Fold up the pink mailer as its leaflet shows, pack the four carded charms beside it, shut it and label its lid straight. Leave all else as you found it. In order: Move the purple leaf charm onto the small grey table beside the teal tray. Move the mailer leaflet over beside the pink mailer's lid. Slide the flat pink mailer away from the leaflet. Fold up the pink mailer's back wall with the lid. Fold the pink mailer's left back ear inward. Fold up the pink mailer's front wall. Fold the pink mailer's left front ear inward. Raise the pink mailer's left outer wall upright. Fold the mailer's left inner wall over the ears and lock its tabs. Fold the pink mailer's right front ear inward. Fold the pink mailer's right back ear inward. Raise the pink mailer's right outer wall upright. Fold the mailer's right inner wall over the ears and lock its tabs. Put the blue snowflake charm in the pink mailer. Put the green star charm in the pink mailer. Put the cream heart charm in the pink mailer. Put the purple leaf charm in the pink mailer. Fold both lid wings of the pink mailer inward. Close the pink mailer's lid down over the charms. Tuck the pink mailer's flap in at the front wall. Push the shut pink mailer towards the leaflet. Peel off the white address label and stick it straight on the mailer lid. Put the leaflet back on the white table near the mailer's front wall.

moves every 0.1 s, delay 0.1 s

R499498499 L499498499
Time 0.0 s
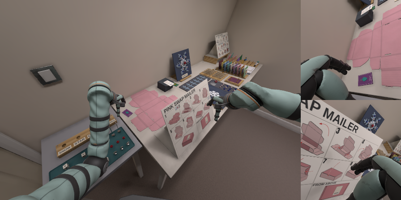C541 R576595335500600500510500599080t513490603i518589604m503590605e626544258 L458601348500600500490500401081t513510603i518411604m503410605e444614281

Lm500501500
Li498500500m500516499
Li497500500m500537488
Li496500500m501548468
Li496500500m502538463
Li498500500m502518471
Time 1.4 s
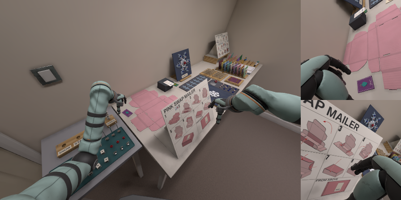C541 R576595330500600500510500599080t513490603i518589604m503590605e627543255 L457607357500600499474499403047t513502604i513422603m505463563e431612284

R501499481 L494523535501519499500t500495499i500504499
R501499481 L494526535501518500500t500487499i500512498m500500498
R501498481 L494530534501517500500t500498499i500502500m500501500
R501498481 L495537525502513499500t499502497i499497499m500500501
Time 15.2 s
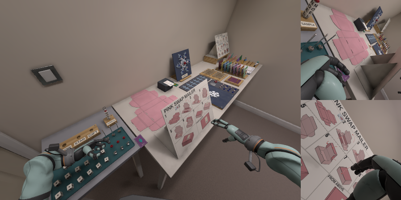C541 R584616316477585547466448578080t513490603i518589604m503590605e626588209 L450610297599500490491451413038t513495596i513426597m505464562e416625213

R500512460466514542500e491503472
R497504462469512540500e491501473 L499499499
R495497465473511538500e491500475
R494492468476509535500e491500477
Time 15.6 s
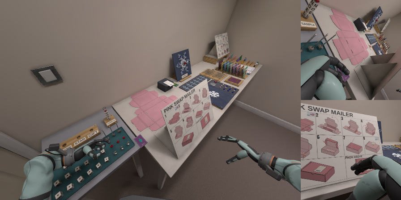C541 R584622298430569515509489599080t513490603i518589604m503590605e622590196 L450610297599500489491451413038t513495596i513426597m505464562e416625213

R495489472479507532500e491499480
R497487477483505528500e492499484
R498486480486504525500e493498485
R499487483488503522500e494498487
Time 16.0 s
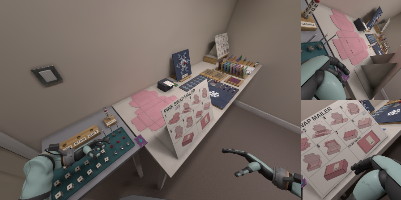C541 R581617285405531508517528595080t513490603i518589604m503590605e618589187 L450610297599500489491451413038t513495596i513426597m505464562e416625213

R500487487490503518500e495498489
R501489490493502513500e496498491
R501492492496501509500e497499494
R500495495497500506500e498500497
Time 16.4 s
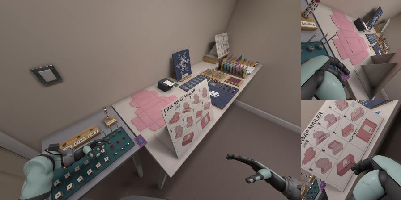C541 R581611279401504510511547588080t513490603i518589604m503590605e616588181 L450610297599500490491451413038t513495596i513426597m505464562e416625213

R499497498499500503500e499500499
hold
R500499500
hold
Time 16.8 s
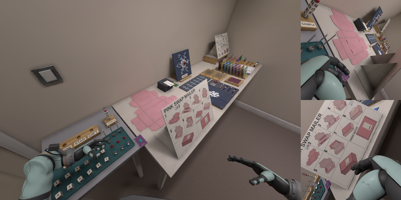C541 R581610278401500510509548587080t513490603i518589604m503590605e615588181 L450610297599500490491451413038t513495596i513426597m505464562e416625213

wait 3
Lt500502503i500497504m500500506
Lt500507506i502492507m499495521
Lt502512507i504489507m498474538
Lt500512505i505490504m498453537
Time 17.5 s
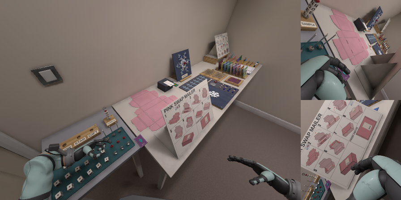C541 R581610278401500510509548587080t513490603i518589604m503590605e615588181 L450610297599500490491451413045t513499600i514419602m505463575e416625213

Lt501509502m499455523
Lt499504500i502497500m500470507
Lt499502500m500484500
hold
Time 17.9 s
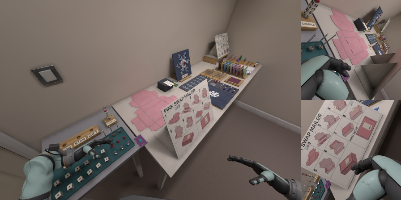C541 R581610278401500510509548587080t513490603i518589604m503590605e615588181 L450610297599500490491451413081t514510603i518411604m503416606e416625213

hold
hold
B500499501
B500492507
B500480516
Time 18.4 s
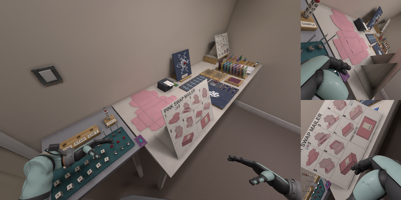C541 R581610278401500510509548587080t513490603i518589604m503590605e616588181 L450610297599500490491451413081t513511603i518411604m503410606e416625213

B500468526
B500458534
B500449542
B500442547
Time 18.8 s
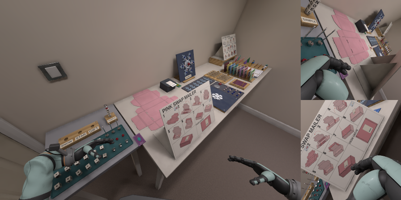C541 R582610278401500510509548587080t513490603i518589604m503590605e617588181 L451610297599500489491451413081t513511603i518411604m503410606e418625213

B501438551
B501436552
B501438551
B501441548
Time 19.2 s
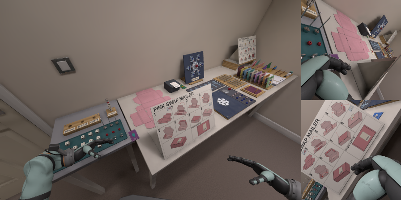C541 R581610278401500510509548587080t513490603i518589604m503590605e616588181 L450610298599500490491452413081t513511603i518411604m503410606e416625213

B501447543
B500455537
B500465529
B500476520
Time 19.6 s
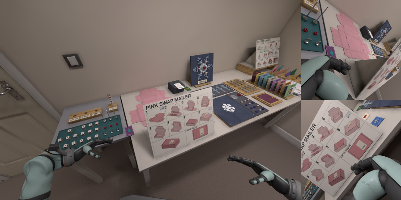C541 R581610278400500510509548587080t513490603i518589604m503590605e614588181 L450610298599500490491451413081t513511603i518411604m503410606e414625213

B500489510
B501494505
B505489510
B510478520
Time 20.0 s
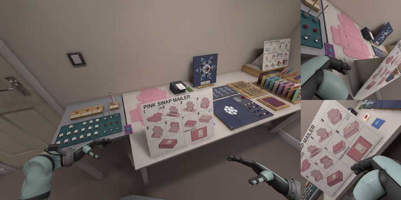C541 R581610278400500510509548587080t513490603i518589604m503590605e615588181 L450610298599500490491451413081t513511603i518411604m503410606e415625213

B515467530
B519457538
B523450544
B525446548
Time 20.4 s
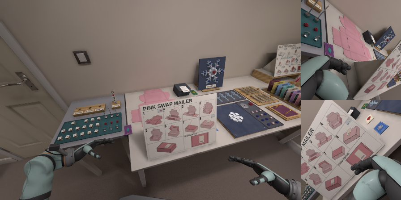C541 R582610278401500510509548587080t513490603i518589604m503590605e617588181 L451610298599500490491452413081t513511603i518411604m503410606e417625213

B527443551
B527443552
B527444551
B525447548
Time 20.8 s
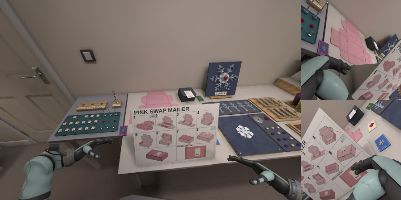C541 R581610278401500510509548587080t513490603i518589604m503590605e615588181 L450610298599500490491451413081t513511603i518411604m503410606e416625213

B522452543
B518460536
B514469528
B510479519
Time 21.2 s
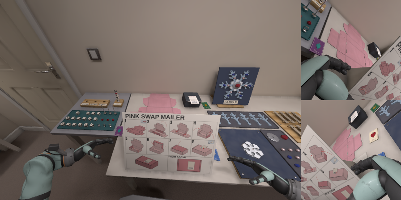C541 R580611278400500510508548587080t513490603i518589604m503590605e614588180 L450610297599500490491451413081t513511603i518411604m503410606e414625212

B505490510
hold
hold
hold
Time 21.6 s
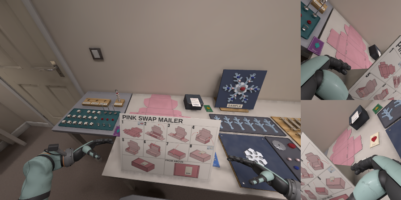C541 R580610278400500510509548587080t513490603i518589604m503590605e614588180 L449610297599500490491451413081t513511603i518411604m503410606e415624212

hold
hold
hold
hold
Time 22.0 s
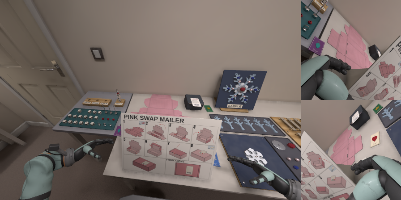C541 R581610278401500510509548587080t513490603i518589604m503590605e615588181 L450610297599500490491451413081t513511603i518411604m503410606e416625213

hold
hold
hold
hold
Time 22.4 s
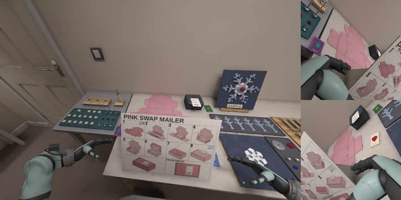C541 R581610278401500510509548587080t513490603i518589604m503590605e615588181 L450610297599500490491451413081t513511603i518411604m503410606e416625213

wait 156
R493498521t500505501i500495501m500495500 L510499515t500490501i500509501m500505499
R487498541t500510501i500490501m500489500 L521500529t500485501i500515501m500511499
R483499542t500511501i500488501m500488500 L525500527t500484501i500515501m500511500
R480499533t500513500i500488500m500488500 L524499517t500487500i500512500m500513500
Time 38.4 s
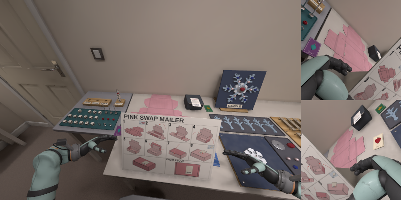C541 R578610289400500510508548587073t513496605i518582606m503583605e620592193 L456610305599500489490451413068t513500604i518422605m503417605e419627222

R477498519t500512500i500489500m500488500 L522498506t500487500i500513500m500513500e506503507
R476497508t500512500i500489500m500488500 L520498500t500488500i500512500m500512500e504501502
R476497504500501500500t500512500i500489500m500488500 L520498498t500494500i500505500m500512500e503501501
R478499504t500506500i500498500m500499500 L519499500t500496500i500504500m500505500e500500501
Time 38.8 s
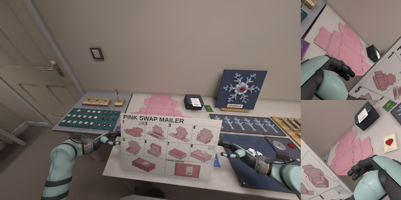C541 R569610296400500510508548587049t513508605i518570606m503570605e621593198 L465610308599500489491451413043t513488604i518435605m503430605e420628223

R486499503t501517497i500491498m500496499 L511499500m500505500e498499501
Rt500501500i500497500m500497500 Lt500498500i500504500m500499500
Rt500505499i500494499m500496499 L499499499t500499500i500501500m500502500
Rt501514496i500488497m500492498 Lt500497500i500502500
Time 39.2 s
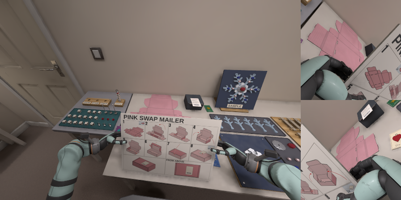C541 R563610298401500510509549587029t513521603i518561605m504564605e622594201 L471610308599500489491451413034t513484605i518438605m503437605e420628223

Rt500497500i500501500m500499500 Lt500499500i500499500
hold
Rt499496502i500501502m500498501 Lt500496500i500505500m500505500
Ri500498501m500496501 Lt500495500i500505500
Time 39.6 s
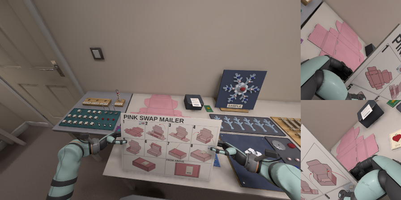C541 R563610298401500510509549587025t513522603i518559604m503561605e622593201 L471610308599500490491451413031t513482605i518439605m503438605e420628223

Li500505500m500505500
Rt500504500i500495500m500495500 Lt500495500i500505500m500505500
Rt500504500i500495500m500495500 Lt500496500i500505500m500505500
Ri500494500m500495500 Lt500496500i500505500m500505500
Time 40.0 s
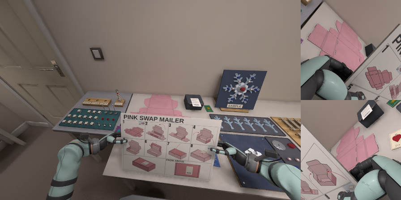C541 R563610298401500510509549587021t513523604i518556605m504557605e622593201 L471610308599500490491451413021t513477605i518444605m503443605e420628223

Rt500503500i500494500m500495500 Lt500496500i500506500m500505500
Rt500503501i500494500m500495500 Lt500496500i500506500m500505500
Ri500494500m500495500 Lt500495500i500506500m500505500
Rt500504500i500494500m500495500 Lt500495500i500506500m500505500
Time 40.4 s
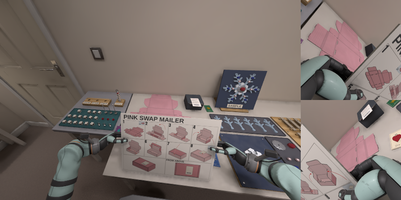C541 R563610298401500510509549587010t513527604i518549606m504550605e622593201 L471610308599500490491451413010t513473605i518451606m503449605e420628223

Rt500506500i500498500m500495500 Lt500495500i500506500m500505500
Rt500506500m500494500 Lt500495500i500501499m500505500
Rt500505500i500501499 Li499500499m500505500
Rt500504499i500495499m500498499 Lt500492497i499507497m500502498
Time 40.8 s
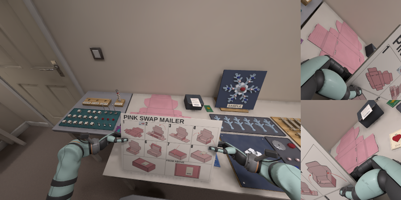C541 R563610298401500510509549587001t513531605i518545606m504545606e622593201 L471610308599500490491451413001t513469605i518456606m503455606e420628223

Rt501512495i499490497m500496497 Lt501484493i499512495m501503497
Rt502519491i499485494m500494495 L500498499t503477489i499515493m501505496
Rt502522490i498485493m501492496 Li498513494
R499494499t502522490m501492496 L499494499t503476489i498514493m500505498
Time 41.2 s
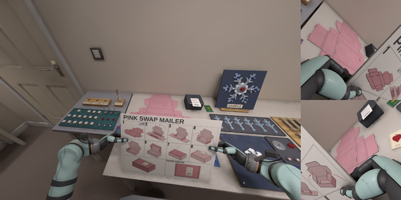C541 R563610298401500510509549587000t513533605i519543606m503544605e622593201 L471610308599500490491451413000t513468605i518458605m504457604e420628223

R499487499m501494497 L499488499t503477490i498516493
R499480503 L498480503
R497475510i495487494 L497475510
R495473520 L495473519e487497533
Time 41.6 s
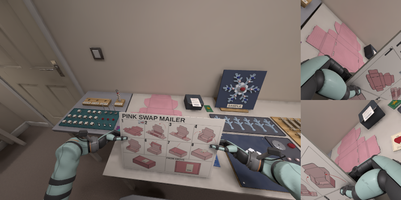C541 R563606299401500511509549587000t513532605i521542605m504543605e624590203 L471606309599500490491451413000t512467604i518458605m503456605e417628226

R492474530 L492474529e488495542
R491474537 L491475536e487491546
R491474538 L491475538e488488545
R491475538t504522490m500492496 L491475537e491486544
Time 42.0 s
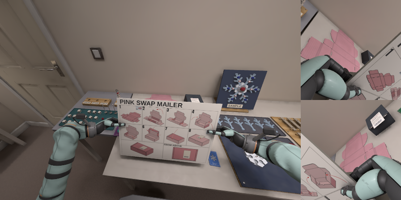C541 R560595311401500510509549587000t512533604i518542605m504544605e629584217 L468595321599500489491451413000t512468605i519459605m503456605e411625243

R492476538 L492476537e494485542
R494477539 L494478538e498483541
R496479540 L496480540e502482540
R497481541 L497481541e505481539
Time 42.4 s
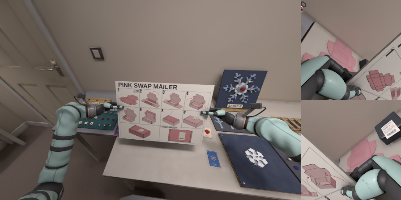C541 R557585328400499510508549587000t512533604i518542605m504544605e629581236 L465585338599500489490451413000t512468605i519459605m503456605e408618262

R497482542 L497482542e506480538
R498483542 L498483542e509478536
R500484542 L500485542t506477490i497514494m500506497e512477535
R502485543 L502487542e515476534
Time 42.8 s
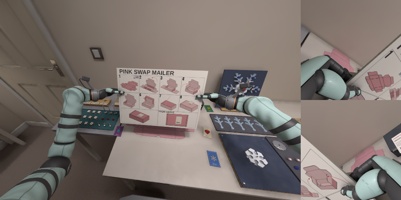C541 R556578347400499510508549587000t512533604i518542605m504544605e623580253 L463577357599500489490451413000t512468604i519459605m503456605e410608279

R503488543 L503489542e517474533
R504489544 L504489543e519470533
R505489544 L505489544
R503491533t505522490i498485493 L504492533
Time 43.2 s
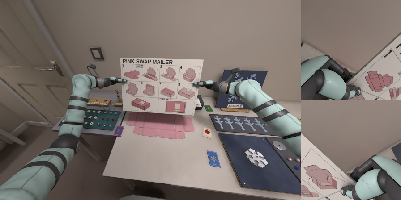C541 R557572367400499510508549587000t512533604i518543605m504544605e613578270 L465572376599499489490451413000t512467605i519458605m503456605e417596294

R501495514 L502496514
L500498500
hold
hold
